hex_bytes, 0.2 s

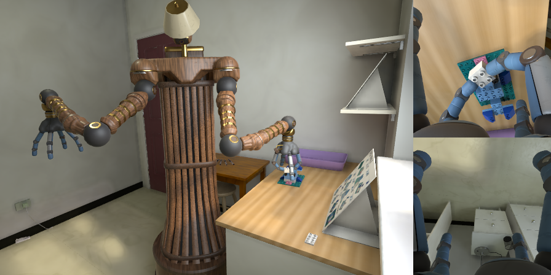R -802 280 1189, 0 100 0, 26 0 -97, 195, tips 0 -110 179, 109 0 179, 0 109 179, -109 0 179. L 450 472 1284, 0 100 0, -100 0 9, 25, tips 0 22 162, 120 0 175, 0 -23 162, -122 0 175. Base. Camera 566, -1 20 98, 100 4 0

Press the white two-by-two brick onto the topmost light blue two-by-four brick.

8057FD7FC8008008000008008008008008008008008008008008008005F66D07C38017F4B1BF1E8008008007DE80080C800800800800800800800800800
